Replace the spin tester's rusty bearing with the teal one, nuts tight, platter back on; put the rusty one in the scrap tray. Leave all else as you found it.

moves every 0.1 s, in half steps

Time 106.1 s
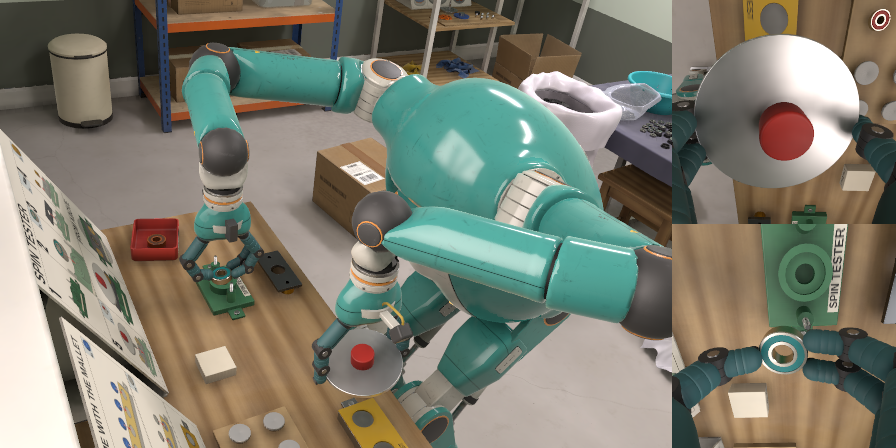C535 R469681472500600499588500548027t500476629i512521631m488520631e456621543 L523668413500600500411500454094t500558646i512446647m488449648e590603382

R496510580
R497530553
R498544528
R499546511
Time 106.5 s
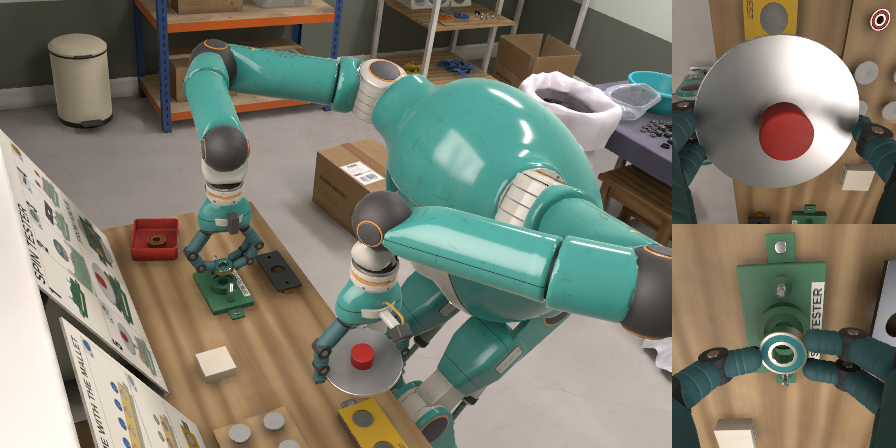C535 R468688482501600500588500548027t500476629i512521631m488520631e453623555 L523668413500600500411500454094t500558646i512446647m488449648e590603382

R501534502
R500516500501500502500
hold
hold
hold
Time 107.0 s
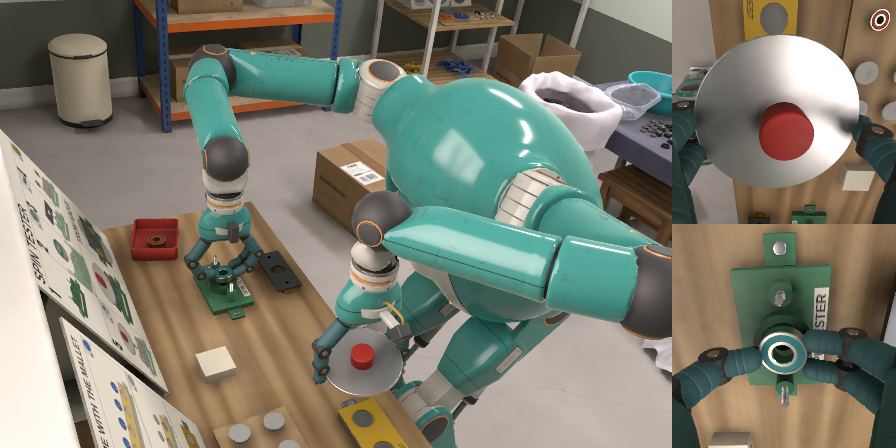C535 R468691482500600500588500548027t500476629i512521631m488520631e453626555 L523668413500600500411500454094t500558646i512446647m488449648e590603382

R499504498
R499508498
R499510498
R500510500
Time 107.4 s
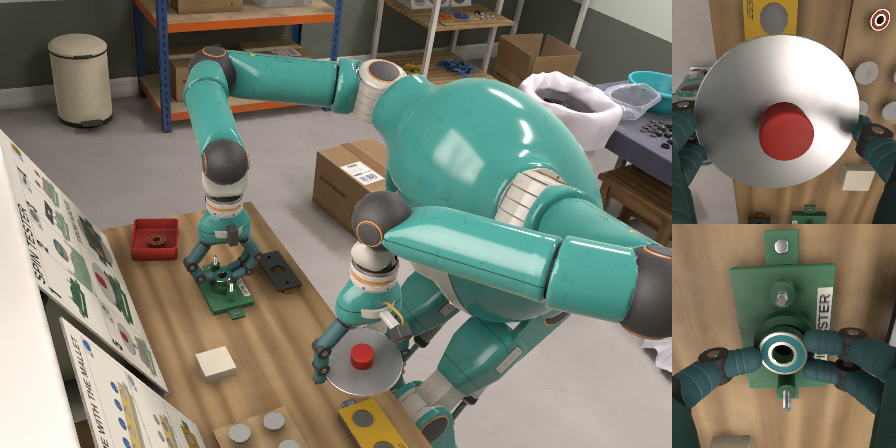C535 R468693482500600500588500548027t500476629i512521631m488520631e453626555 L523668413500600500411500454094t500558646i512446647m488449648e590603382

R500510500
R500508500
hold
hold
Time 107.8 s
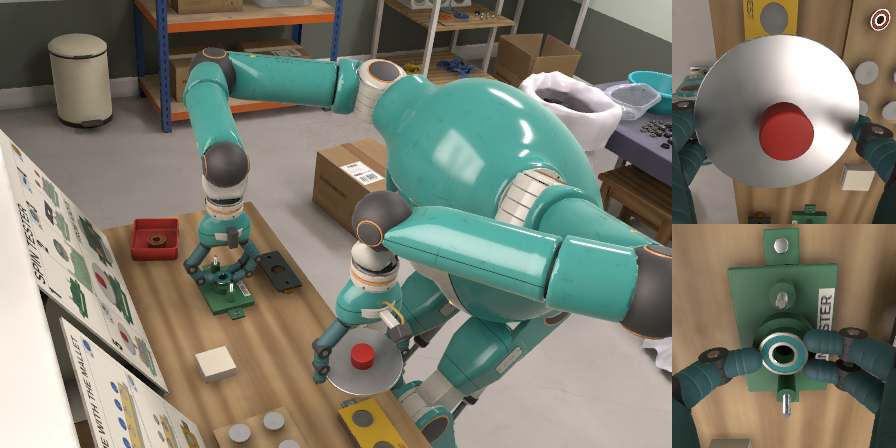C535 R468693482500600500588500548027t500477629i512521631m488521631e453627555 L523668413500600500411500454094t500558646i512446647m488449648e590603382

hold
R500500500
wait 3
R500500500
hold
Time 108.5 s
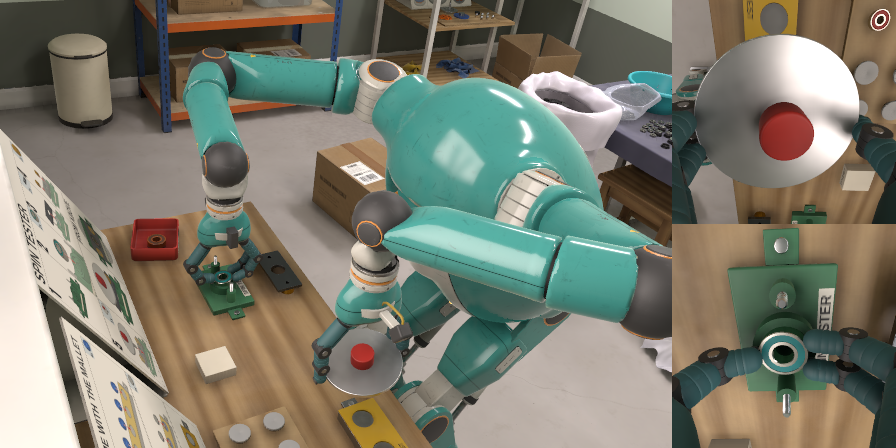C535 R468693482500600500588500548027t500477629i512521631m488521631e453627555 L523668413500600500411500454094t500558646i512446647m488449648e590603382

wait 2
Rt500504498i500496498m500496498
Rt500501500i500499500m500499500
Rt500499500i500501500m500501500
Rt500497500i500503500m500503500
Rt500496500i500504500m500504500
hold
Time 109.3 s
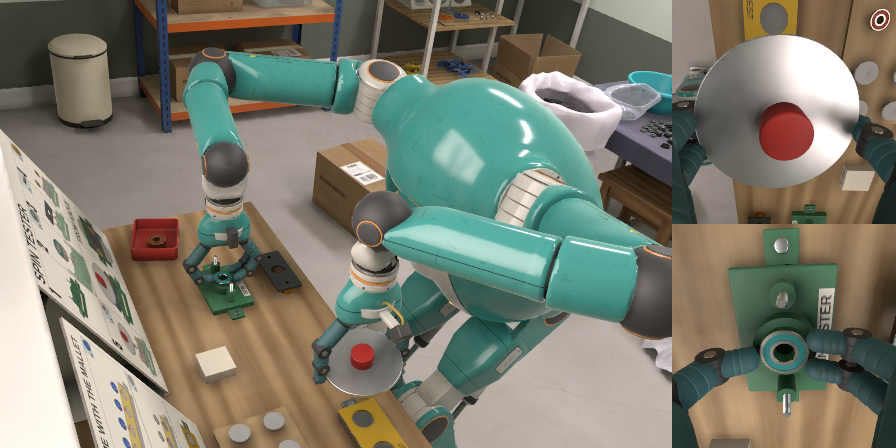C535 R468693482500600500588500548033t500474629i512524631m488523631e453627555 L523668413500600500411500454094t500558646i512446647m488449648e590603382

Rt500499500m500503500
hold
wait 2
R500482500t500496500i500504499m500504499
R505462503t500492503i500509502m500508502
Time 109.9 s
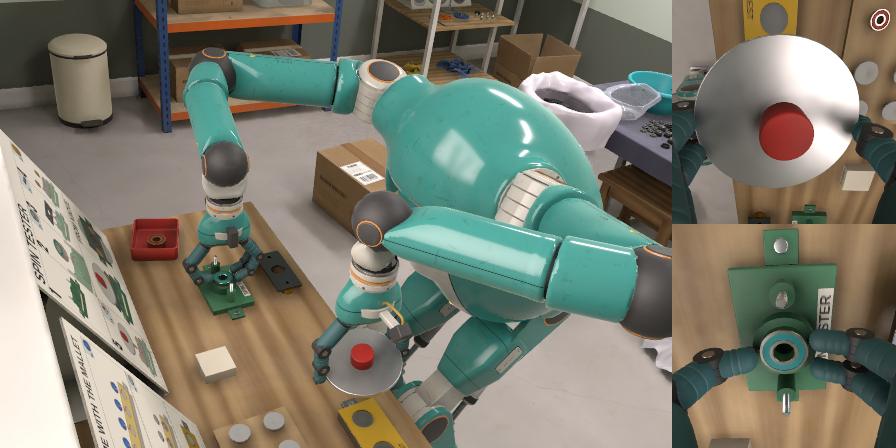C535 R468692482500600500588500548036t500473629i512526631m488526631e453627555 L523668413500600500411500454094t500558646i512446647m488449648e590603382

R525450514t500492503
R550450527
R569468538
R579492544e501486512
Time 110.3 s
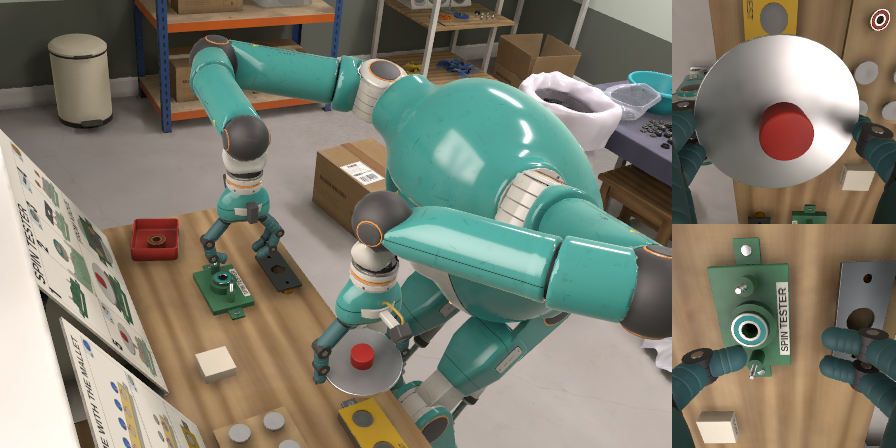C535 R478683487500600500588501548051t500465632i512534633m488533633e453622558 L523668413500600500411500454094t500558646i512446647m488449648e590603382

R577510542e500494508
R567520537e498504507
R544530523
R522536510499500498500
